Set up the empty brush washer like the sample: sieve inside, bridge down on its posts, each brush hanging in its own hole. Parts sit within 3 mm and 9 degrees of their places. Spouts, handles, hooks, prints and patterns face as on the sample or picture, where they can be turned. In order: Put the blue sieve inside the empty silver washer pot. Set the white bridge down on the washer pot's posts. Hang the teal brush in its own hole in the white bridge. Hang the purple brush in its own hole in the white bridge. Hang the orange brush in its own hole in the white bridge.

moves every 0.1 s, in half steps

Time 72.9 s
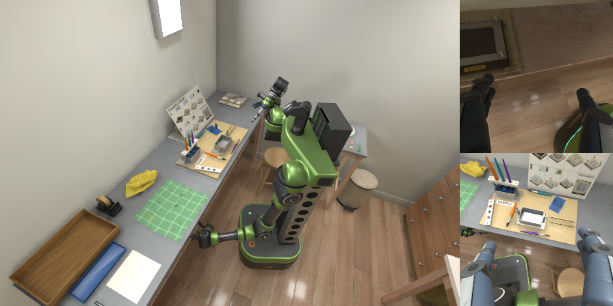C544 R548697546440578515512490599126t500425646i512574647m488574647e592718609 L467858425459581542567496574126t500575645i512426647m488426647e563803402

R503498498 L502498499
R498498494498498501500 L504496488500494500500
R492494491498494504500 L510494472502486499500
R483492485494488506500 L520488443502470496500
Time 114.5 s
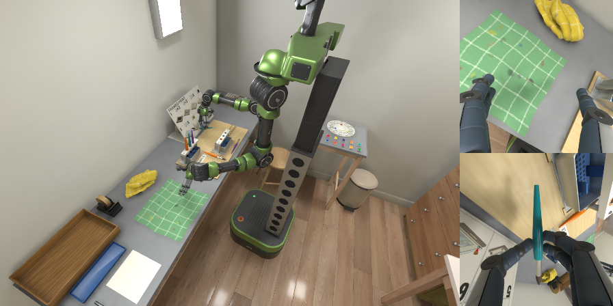C544 R463748571498584446558457431012t500488644i512517646m488516646e556692563 L447742439451587509494487599126t500575645i512426647m488426647e553705455

R543454481434558480500
R543456481432558479500
R543460481433556477500
R542460483433556477500
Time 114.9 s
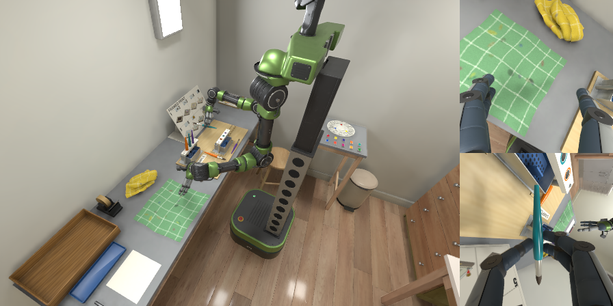C544 R469741568485560422529427438012t500488644i512517646m488516646e562695566 L448742439451587509494487599126t500575645i512426647m488426647e553705455

R543464481433554477500
R543464481431554477500t500510496i500490497
R544464480431554477500
R544464480429552476500
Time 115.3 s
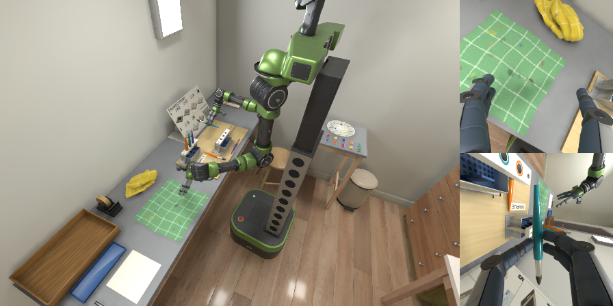C544 R475734564465532412503406465012t500488645i512517646m488516646e571698565 L448742439451587509494487599126t500575645i512426647m488426647e553705455

R545466478429552476500
R543468477429552476500
R544468475430552474500
R543466477429552473500
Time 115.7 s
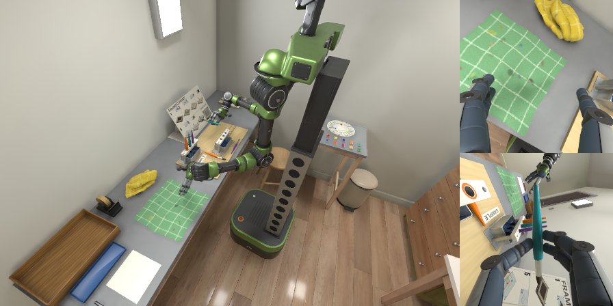C544 R481728561442505419484401505012t500488645i512517646m488516646e583702560 L448742439451587509494487599126t500575645i512426647m488426647e553705455

R544466475427550472500
R546468476426550474500
R546468476426550474500
R546468476425548471500
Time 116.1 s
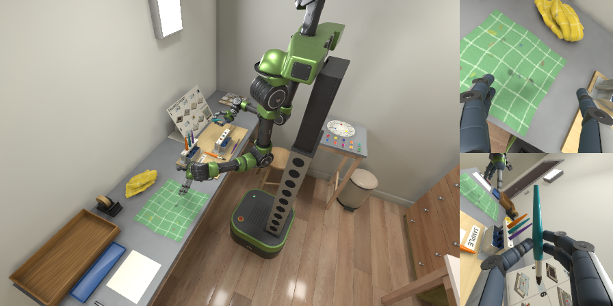C544 R487723558420487441478415548012t500488645i512517646m488516646e598705550 L448742439451587509494487599126t500575645i512426647m488426647e553705455

R545470473423546470500
R545472473421546469500
R544474475421546469500
R546478476421546469500
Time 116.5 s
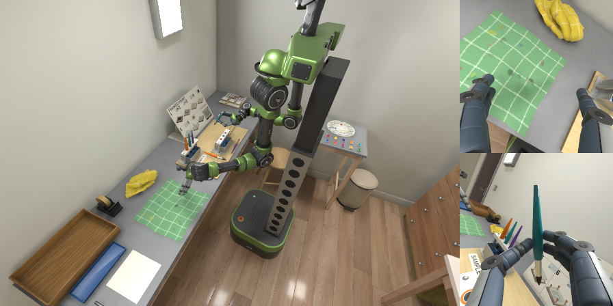C544 R493718554406483471483447583012t500488645i512517646m488516646e615704539 L448742439451587509494487599126t500575645i512426647m488426647e553705455

R545484478421544469500
R547500479424540468500
R542516483432536470500
R530530488453524478500
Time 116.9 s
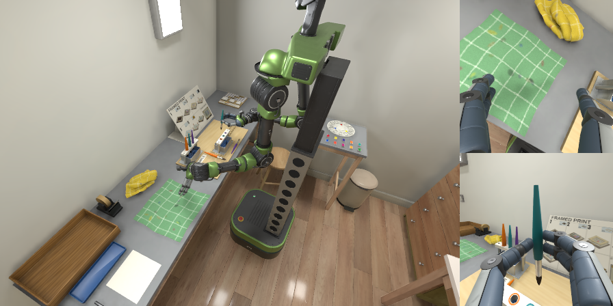C544 R500718552400495499499488599012t500488645i512517646m488516646e631699533 L448742439451587509494487599126t500575645i512426647m488426647e553705455

R519534494472514488500
R508528497
R503518499
hold
